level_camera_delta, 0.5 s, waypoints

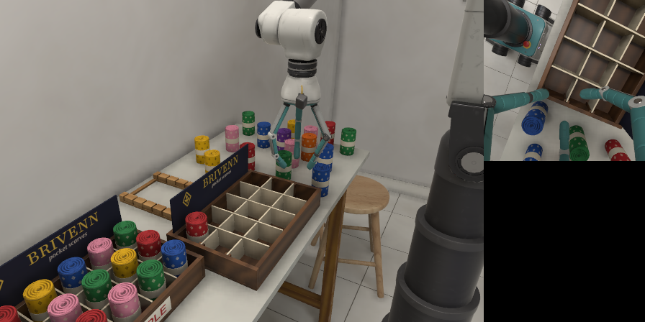R 119 405 781, -1 100 0, -80 0 60, 54, tips 0 -33 199, 28 17 199, -29 17 200. Base. Camera 531, -1 46 89, 100 2 0

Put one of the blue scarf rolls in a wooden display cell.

R568523548500498499501t500500500i500500500m500500500 B500500500
